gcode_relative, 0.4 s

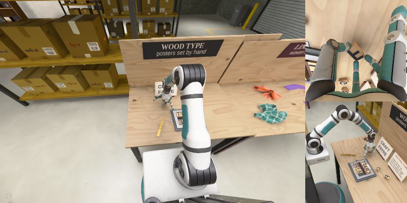R 638 -14 57, 1 0 -100, 78 -63 1, 50, tips 0 -33 147, 107 -35 135, 19 27 147, -19 27 147, -105 -34 136. Base. Camera 20 178 835, 64 -7 -77, -11 -99 0

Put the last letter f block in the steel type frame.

G91 G1 X-46.9 Y-55.7 Z19.9 A0.0 B0.3 C8.4 S35.1
M100 (index) -3.4 1.7 2.4
M100 (little) 1.1 0.5 0.8
